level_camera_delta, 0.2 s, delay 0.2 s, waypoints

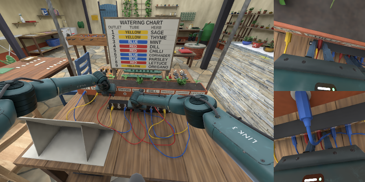R 7 536 531, 4 88 48, 100 0 -9, 25. L -179 443 580, 4 87 49, 100 0 -8, 25. Base. Head 0 35. Camera 579, 0 58 82, 100 0 0

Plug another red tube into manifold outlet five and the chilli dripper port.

R499479488500500500500 L499480490501500500500 B500500500
